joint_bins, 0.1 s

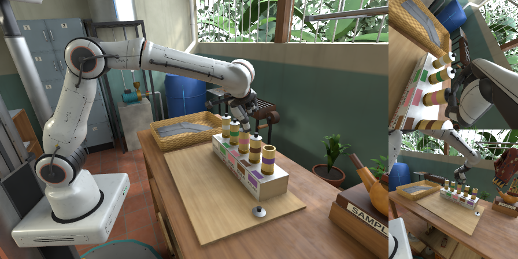R joints -6 23 85 28 68 -130, 700 211 203, 33 6 -94, 0 100 6, 2, tips 24 47 155, 26 79 157, 9 62 94, -14 59 84, -31 58 76. Torso joints 434. Base. Camera 518 -566 568, -3 91 -42, 100 0 -7

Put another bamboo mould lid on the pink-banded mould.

128 128 128 128 128 128 5 128 126 128 128 130 128 128 128 128 128 128 128 128 128 128 128 128 128 128
